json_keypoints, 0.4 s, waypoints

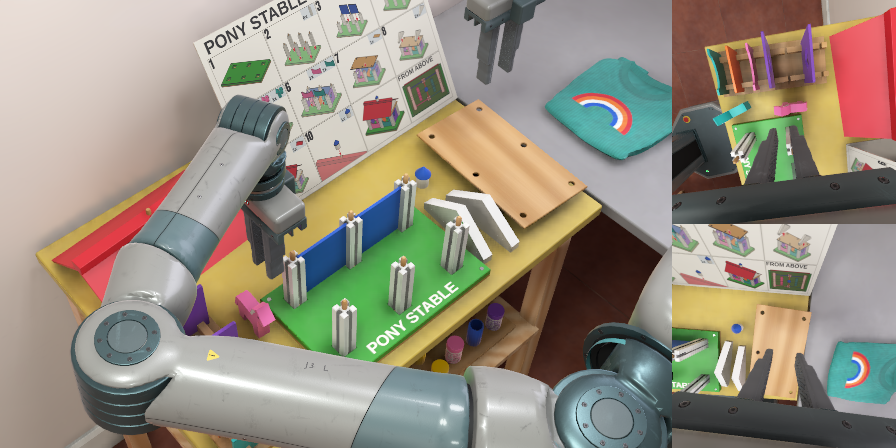R 598 -313 913, 0 0 -100, -13 -99 0, 37. L 582 201 891, 0 -1 -100, 100 -8 0, 21. Base. Camera -26 666 1908, 45 -44 -78, -70 -71 0
{"right": {"points": [598.3, -312.3, 1033.5, 601.8, -284.4, 913.4, 594.5, -340.7, 913.6]}, "left": {"points": [582.1, 201.7, 1011.2, 602.3, 199.3, 891.2, 561.8, 202.4, 891.2]}, "base": [0.0, 0.0, 0.000]}

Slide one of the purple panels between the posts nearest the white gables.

{"right": {"points": [598.2, -312.4, 1033.6, 601.7, -284.2, 913.5, 594.4, -341.0, 913.6]}, "left": {"points": [578.0, 316.7, 994.2, 598.1, 314.2, 874.1, 557.5, 317.7, 874.2]}}
